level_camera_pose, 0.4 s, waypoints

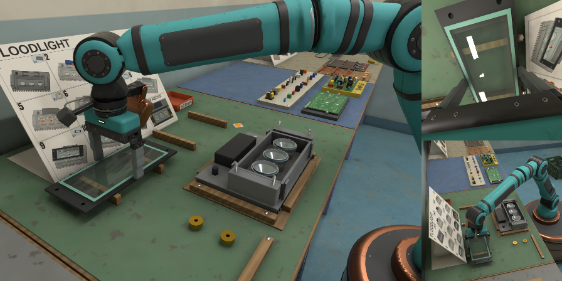R -188 348 539, 0 100 0, -85 0 52, 110. Camera 388, 2 47 88, 100 -4 0
R453587385500600500415500552110

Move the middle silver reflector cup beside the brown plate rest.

R458573385500600500415500552110
